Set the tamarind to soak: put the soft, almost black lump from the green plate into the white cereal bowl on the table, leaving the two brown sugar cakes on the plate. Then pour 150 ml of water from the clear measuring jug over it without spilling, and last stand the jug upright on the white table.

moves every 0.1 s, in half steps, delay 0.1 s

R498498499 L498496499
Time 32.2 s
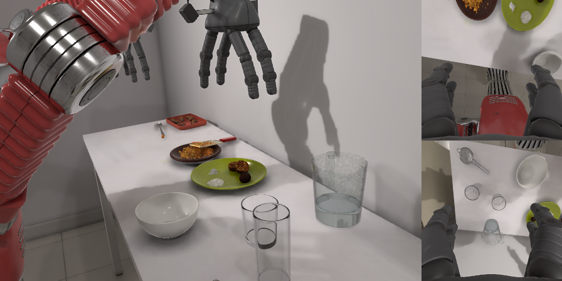C518 R509528412500600500447500585126t518426647i518574647m482574647r482426647e457507361 L441534518500600500553500415126t518574647i518426647m482426647r482574647e367499543

R499504509500496500500t500504500i500496500m500496500r500504500
R500516526500490500500t500507500i500493500m500493500r500507500e517516506
R502530544500482500500t500510500i500491500m500491500r500509500e525520514 L498498499
R505544558500474500500t500510500i500490500m500490500r500510500
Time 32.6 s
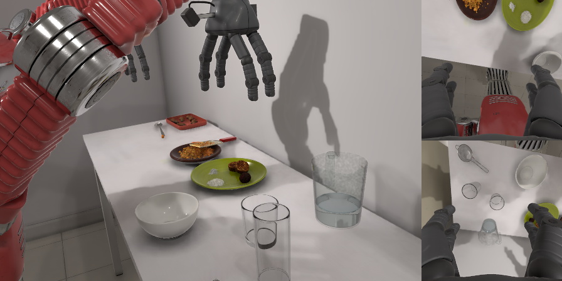C518 R509531415500600500443500582120t518432647i518568647m482568647r482432647e458508362 L441534518500600500553500415126t518574647i518426647m482426647r482574647e367499543

R505552573501468498500t500508500i500490500m500490500r500510500
R505556584501466498500t500506500i500490500m500490500r500510500
R507562588500464500500t500505500i500489500m500489500r500511500
R506564590500462500500t500506500i500489500m500489500r500511500
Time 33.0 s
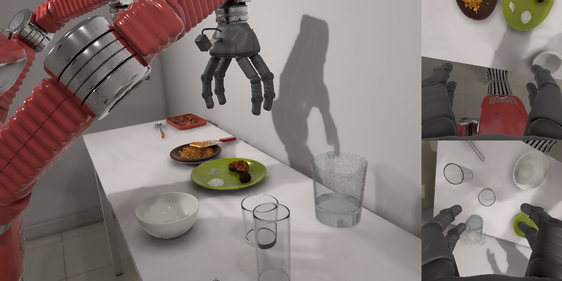C518 R511542431500600500426500567096t518443647i518555647m482555647r482445647e464511368 L441534518500600500553500415126t518574647i518426647m482426647r482574647e367499543

R505566591500462500500t500507500i500489500m500489500r500511500
R505564591503462499500t500508500i500496500m500496500r500504500
R506564590503464499500t500508500i500496500m500496500r500504500
R508564591503462499500t500504500i500500499m500500499r500500499
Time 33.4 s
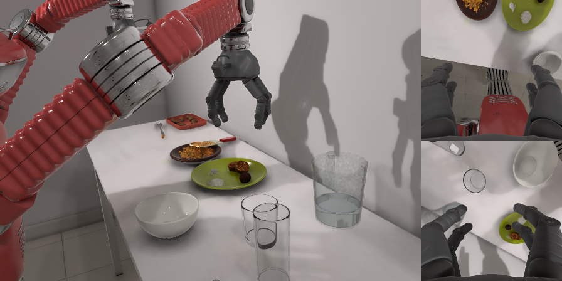C518 R512556450500600500411500545077t518452647i518545647m482545647r482455647e470515380 L441534518500600500553500415126t518574647i518426647m482426647r482574647e367499543

R507562588500464500500t500505499i500485498m500485498r500515498e516522575
R506562590500464500500t500498500i500499500m500499500r500501500
R506562590501462498500t500501499i500501500m500501500r500499500
R507562588501462498500t500506500i500498500m500498500r500502500
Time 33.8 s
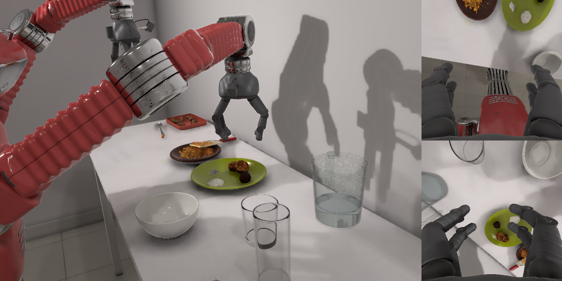C518 R514568466499600499403499523065t518456647i518537646m482537646r482463646e474520396 L441534518500600500553500415126t518574647i518426647m482426647r482574647e367499543

R507564588501464498500t500503500i500502500m500502500r500498500
R506564590501464498500
R505562587501464498500
R506556583501466498500
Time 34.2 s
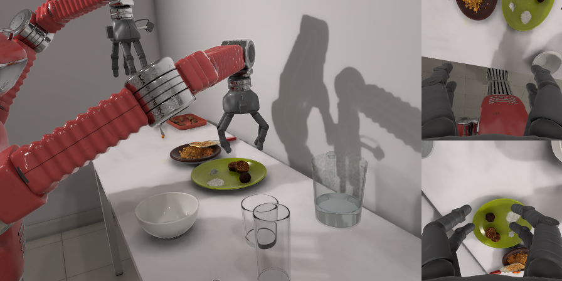C518 R516584487500600499400500493067t518458647i518541646m482541646r482459646e475529414 L441534518500600500553500415126t518574647i518426647m482426647r482574647e367499543

R504550574501470498500
R503542562500474500500
R503528540500482500500
hold
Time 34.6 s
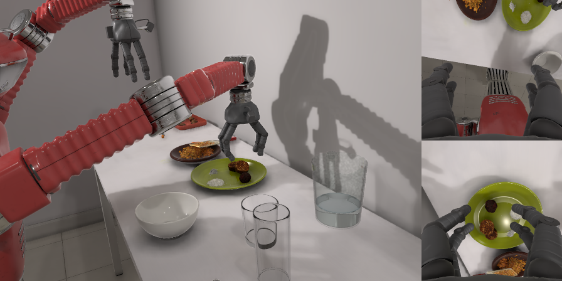C518 R517595502499600499404499472068t518458647i518542646m482542646r482458646e472540432 L441534518500600500553500415126t518574647i518426647m482426647r482574647e367499543

R499498502
hold
hold
hold
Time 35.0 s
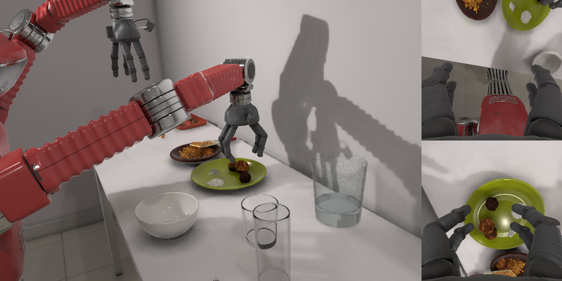C518 R517595503500600500404500471068t518458647i518542646m482542646r482458646e471542436 L441534518500600500553500415126t518574647i518426647m482426647r482574647e367499543

hold
R499492497
hold
R498494499
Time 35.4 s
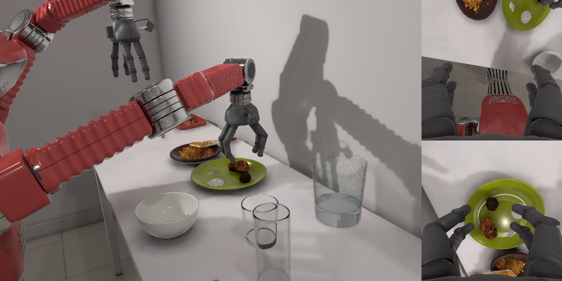C518 R517595503500600500404500471068t518458647i518542646m482542646r482458646e471542435 L441534518500600500553500415126t518574647i518426647m482426647r482574647e367499543

hold
hold
R498508499502500494500t500502500i500498500m500498500r500502500
R497520498505500489500t500506500i500494500m500494500r500506500
R496526495506500487500t500509500i500491500m500491500r500509500
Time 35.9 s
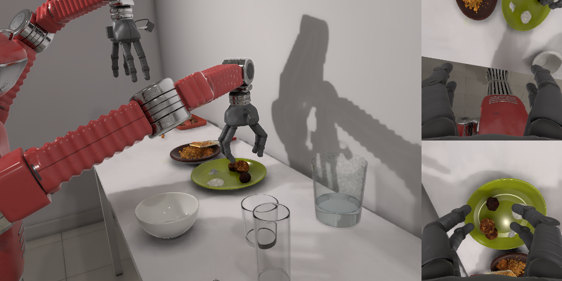C518 R517596503501600500404501471067t518458647i518541646m482541646r482459646e471541434 L441534518500600500553500415126t518574647i518426647m482426647r482574647e367499543

R495524497505500489500t500510500i500489500m500489500r500511500
R494524498502500489500t500511500i500489500m500489500r500511500
R497526498502500489500i500493500m500493500r500507500
R497526498503500492500t500504499i500494499m500494499r500506499
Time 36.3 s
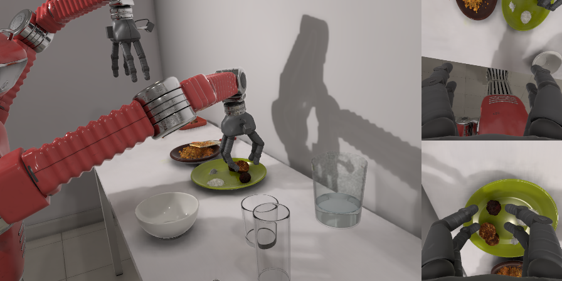C518 R517602503511599503405511471041t518472647i518529647m482529647r482471647e474540427 L441534518500600500553500415126t518574647i518426647m482426647r482574647e367499543

R497524498503500495500t500501500i500499500m500499500r500501500e505498492
R497526498t500503500i500497500m500497500r500503500
R498524499501500498500t500502500i500497500m500497500r500503500
R498526499t500506499i500491498m500491498r500509498
